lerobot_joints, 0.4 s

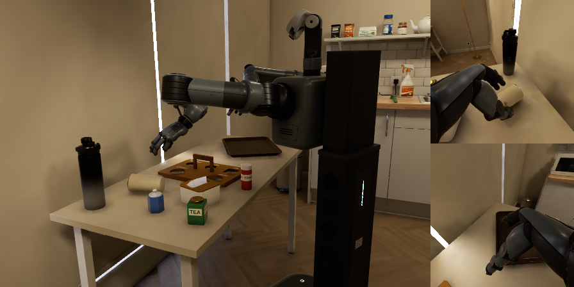R joints 75 61 -58 113 -134 93 -49, 598 -106 1003, 48 31 -82, 55 -84 0, 96, tips 17 -13 122, 29 106 123, 6 107 125, -18 107 121. L joints 68 90 -72 119 -127 104 -11, 492 390 920, 52 22 -82, 40 -92 0, 55, tips 17 -11 123, 27 -83 125, 6 -83 125, -13 -41 66. Torso joints 578. Base. Camera -720 1089 1269, 75 -62 -24, -64 -77 -3
{"right_j1.pos": 74.6, "right_j2.pos": 61.3, "right_j3.pos": -57.5, "right_j4.pos": 112.6, "right_j5.pos": -134.2, "right_j6.pos": 92.9, "right_j7.pos": -49.3, "right_grip.pos": 100, "right_thumb_x.pos": 16.9, "right_thumb_y.pos": -12.7, "right_thumb_z.pos": 121.9, "right_index_x.pos": 29.1, "right_index_y.pos": 106.0, "right_index_z.pos": 123.5, "right_middle_x.pos": 5.6, "right_middle_y.pos": 107.0, "right_middle_z.pos": 124.6, "right_ring_x.pos": -18.0, "right_ring_y.pos": 106.8, "right_ring_z.pos": 121.1, "left_j1.pos": 68.1, "left_j2.pos": 89.7, "left_j3.pos": -72.4, "left_j4.pos": 119.1, "left_j5.pos": -126.8, "left_j6.pos": 103.8, "left_j7.pos": -10.7, "left_grip.pos": 58, "left_thumb_x.pos": 17.0, "left_thumb_y.pos": -11.2, "left_thumb_z.pos": 123.2, "left_index_x.pos": 26.8, "left_index_y.pos": -82.8, "left_index_z.pos": 124.8, "left_middle_x.pos": 5.6, "left_middle_y.pos": -83.0, "left_middle_z.pos": 124.7, "left_ring_x.pos": -13.1, "left_ring_y.pos": -40.6, "left_ring_z.pos": 66.4, "t1.pos": 578.2, "forward.pos": 0.0, "left.pos": 0.0, "turn_left.pos": 0.0}

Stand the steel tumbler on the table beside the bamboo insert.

{"right_j1.pos": 74.6, "right_j2.pos": 61.2, "right_j3.pos": -57.6, "right_j4.pos": 112.5, "right_j5.pos": -134.2, "right_j6.pos": 92.9, "right_j7.pos": -49.3, "right_grip.pos": 100, "right_thumb_x.pos": 16.8, "right_thumb_y.pos": -12.7, "right_thumb_z.pos": 121.9, "right_index_x.pos": 29.1, "right_index_y.pos": 105.9, "right_index_z.pos": 123.5, "right_middle_x.pos": 5.6, "right_middle_y.pos": 107.0, "right_middle_z.pos": 124.6, "right_ring_x.pos": -18.0, "right_ring_y.pos": 106.8, "right_ring_z.pos": 121.1, "left_j1.pos": 67.3, "left_j2.pos": 87.4, "left_j3.pos": -72.2, "left_j4.pos": 105.3, "left_j5.pos": -118.5, "left_j6.pos": 101.8, "left_j7.pos": -21.7, "left_grip.pos": 98, "left_thumb_x.pos": 16.9, "left_thumb_y.pos": 10.8, "left_thumb_z.pos": 123.0, "left_index_x.pos": 28.8, "left_index_y.pos": -102.8, "left_index_z.pos": 124.4, "left_middle_x.pos": 5.6, "left_middle_y.pos": -104.4, "left_middle_z.pos": 124.8, "left_ring_x.pos": -13.5, "left_ring_y.pos": -40.6, "left_ring_z.pos": 66.5, "t1.pos": 578.2, "forward.pos": 0.0, "left.pos": 0.0, "turn_left.pos": 0.0}
